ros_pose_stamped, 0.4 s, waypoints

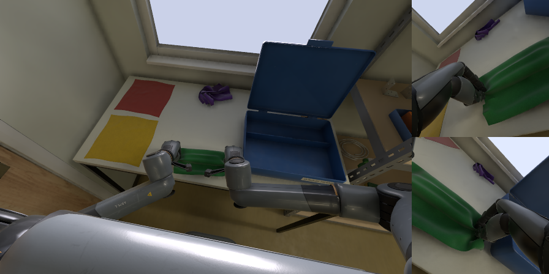R 446 -26 819, 8 -3 -100, 99 6 8, 0, tips 16 39 124, 24 53 125, 6 51 126, -13 48 121. L 433 188 818, 8 -2 -100, -98 -17 -7, 0, tips 15 -40 123, 24 -52 125, 6 -47 124, -13 -47 121. Base. Head 10 56. Camera 119 12 1477, 55 10 -83, 17 -99 0
right_pose: {position: {x: 0.4465, y: -0.0260, z: 0.8187}, orientation: {x: 0.684, y: 0.728, z: 0.020, w: 0.040}}
right_gripper: {position: 0.0000}
right_thumb: {thumb_x: 0.0159, thumb_y: 0.0385, thumb_z: 0.1242}
right_index: {index_x: 0.0240, index_y: 0.0529, index_z: 0.1252}
right_middle: {middle_x: 0.0056, middle_y: 0.0513, middle_z: 0.1257}
right_ring: {ring_x: -0.0126, ring_y: 0.0479, ring_z: 0.1212}
left_pose: {position: {x: 0.4329, y: 0.1878, z: 0.8180}, orientation: {x: -0.764, y: 0.645, z: -0.036, w: 0.018}}
left_gripper: {position: 0.0000}
left_thumb: {thumb_x: 0.0147, thumb_y: -0.0403, thumb_z: 0.1233}
left_index: {index_x: 0.0239, index_y: -0.0520, index_z: 0.1253}
left_middle: {middle_x: 0.0056, middle_y: -0.0469, middle_z: 0.1239}
left_ring: {ring_x: -0.0126, ring_y: -0.0473, ring_z: 0.1208}
base: {forward: 0.0000, left: 0.0000, turn_left: 0.000}
head: {pan: 0.173, tilt: 0.978}

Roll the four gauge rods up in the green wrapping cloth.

right_pose: {position: {x: 0.4484, y: -0.0257, z: 0.8167}, orientation: {x: 0.684, y: 0.728, z: 0.018, w: 0.039}}
right_thumb: {thumb_x: 0.0201, thumb_y: 0.0677, thumb_z: 0.1116}
right_index: {index_x: 0.0230, index_y: 0.0359, index_z: 0.1177}
right_middle: {middle_x: 0.0056, middle_y: 0.0414, middle_z: 0.1205}
right_ring: {ring_x: -0.0132, ring_y: 0.0477, ring_z: 0.1212}
left_pose: {position: {x: 0.4343, y: 0.1878, z: 0.8148}, orientation: {x: -0.764, y: 0.644, z: -0.034, w: 0.017}}
left_thumb: {thumb_x: 0.0201, thumb_y: -0.0663, thumb_z: 0.1117}
left_index: {index_x: 0.0228, index_y: -0.0343, index_z: 0.1172}
left_middle: {middle_x: 0.0056, middle_y: -0.0401, middle_z: 0.1201}
left_ring: {ring_x: -0.0130, ring_y: -0.0472, ring_z: 0.1208}
